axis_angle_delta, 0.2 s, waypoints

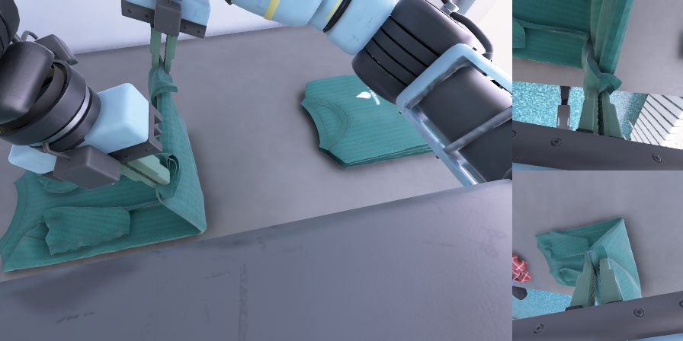R 565 79 985, 0 41 -91, 0 -91 -41, 8. L 340 89 985, 0 -22 -98, -1 -98 22, 3. Base. Head -12 63. Camera 189 -13 1252, 44 -9 -89, -20 -98 0

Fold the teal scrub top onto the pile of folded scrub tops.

right position: 0.0 2.9 2.5; rotation: 1.00 -0.04 -0.01 3.1; gripper: 0.8
left position: 0.1 2.9 2.6; rotation: -0.98 0.20 0.03 1.5; gripper: 0.1
base: 0.0 0.0 0.0
